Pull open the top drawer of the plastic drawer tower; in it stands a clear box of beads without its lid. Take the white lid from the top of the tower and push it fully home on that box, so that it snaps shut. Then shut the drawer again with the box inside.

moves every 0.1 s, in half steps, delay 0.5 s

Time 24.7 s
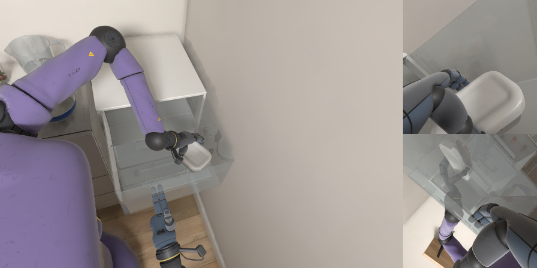C554 R497646297478418553468558575083t517489604i526592607m507592607e495671182 L517680356520598500434514426083t518513602i526403604m507403604e452591379

Lt500508496i500493495m500493495
Li500495497m500495497
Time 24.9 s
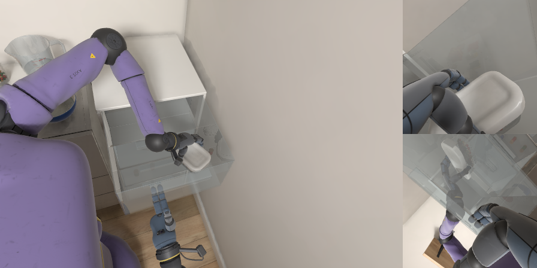C554 R497646297478418553468558575083t517489604i526592607m507592607e495671182 L517682356520598500434514426083t517514602i526403604m507403604e452593379

Lt498504497i500498498m500498498
R498498499 L498492499t500501499
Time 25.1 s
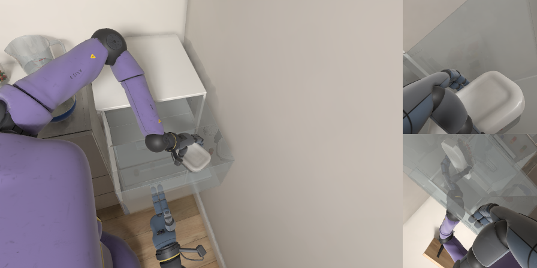C554 R497646297478418553468558575083t517489604i526592607m507592607e495671182 L517682356520598500434514426083t517515601i526401603m507401603e452593379

R500514500 L497468497
R501528498 L493436498
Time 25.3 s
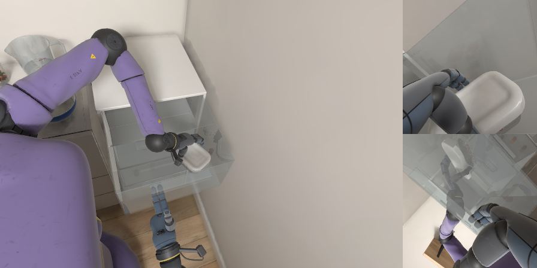C554 R497646297478418553468558575083t517489604i526592607m507592607e495671182 L517682356520598500434514426083t517519600i526398601m507398601e452593379

R506524484495500497500m500499500 L487410498
R510506470490500494500i500502499m500502499 L482396497
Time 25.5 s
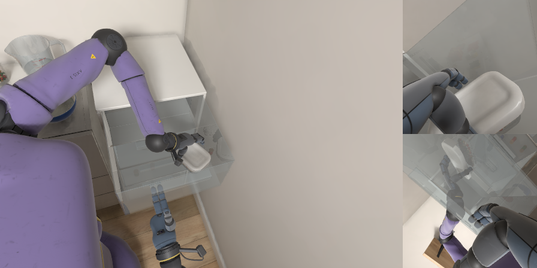C554 R497646297478418553468557575083t517489604i526592607m507592607e495671182 L517682356520598500434514426083t517522598i526395599m507395599e452593379

R512488463488500493500 L478388496
R513476465488500493500 L476386496
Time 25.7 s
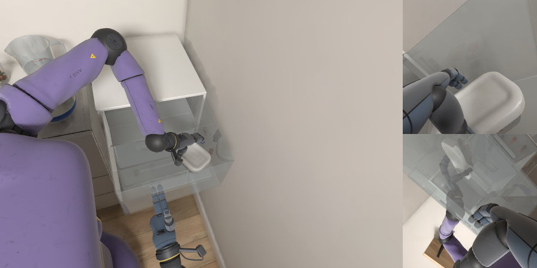C554 R497647297478418553467557575083t517489604i526590607m507590607e494671182 L517680356520598500434514426083t517523597i526396599m507396599e451591380

R508464477488500493500 L472388498502502501500
R502458493488500495500 L470390496504506505500
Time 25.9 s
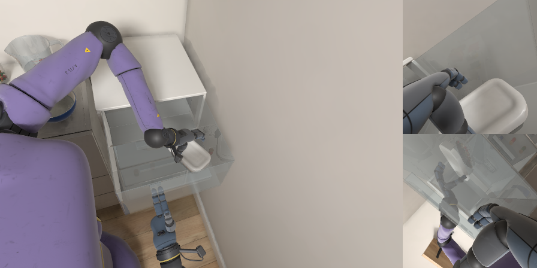C554 R497650296478418553467557575083t517489604i526590608m507590608e493672183 L516673356520598500434514426083t517523598i526396599m507396599e450589380

R495466512488500495500 L464392498504510507500
R490476524491500496500 L460392497505512509500
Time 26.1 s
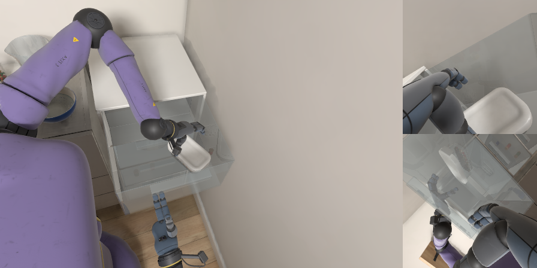C554 R499650292475422557469562572083t517489604i526591607m507591607e496669176 L514659356520598500434514426083t517523598i526396599m507396599e441579382

R485486534493500498500 L456394498507516510500
R481492543495500497500 L456396498508518512500
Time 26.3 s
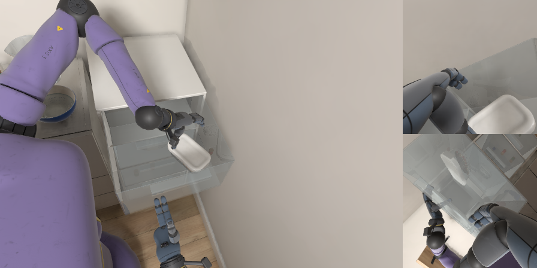C554 R500646289473425561471567569083t517489604i526592607m507592607e501665172 L511647356520598500433514427083t517523598i526396599m507396599e434573382

R475496557 L458408497506518513500
R470496571i500501500 L464424498505514511500
